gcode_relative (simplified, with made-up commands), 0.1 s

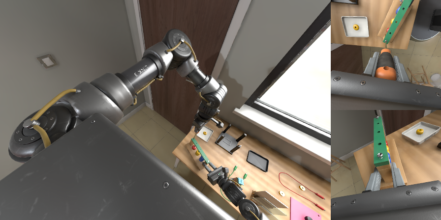R 414 -72 73, 43 77 -47, 87 -49 0, 24. L 495 73 269, 0 0 -100, -97 25 0, 32. Base. Camera 111 44 870, 50 36 -79, 59 -81 0

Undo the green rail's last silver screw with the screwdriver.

T1 G91 G1 X0.0 Y0.0 Z0.0 A0.0 B0.0 C0.0 S17.8
T2 G91 G1 X-0.1 Y0.4 Z-0.8 A0.1 B0.0 C-8.2 S0.0
